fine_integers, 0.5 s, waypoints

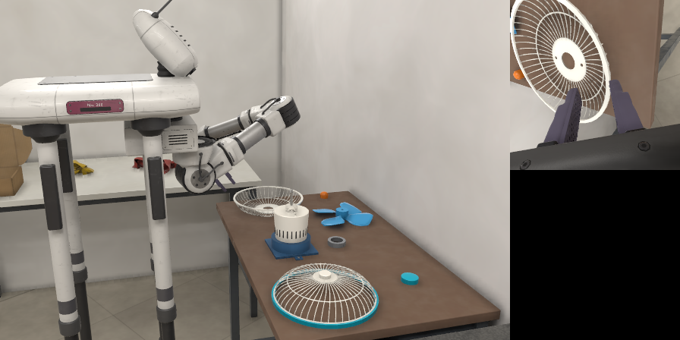R 396 281 120, 58 2 -81, -81 -8 -58, 32. Base. Camera 56 -1466 710, 24 93 -29, 97 -25 -1
39561,28055,12027,-19495,17827,-5992,3228,0,0,0

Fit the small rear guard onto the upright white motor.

41943,27995,6674,-21022,18782,-3850,3228,19,-6,-6
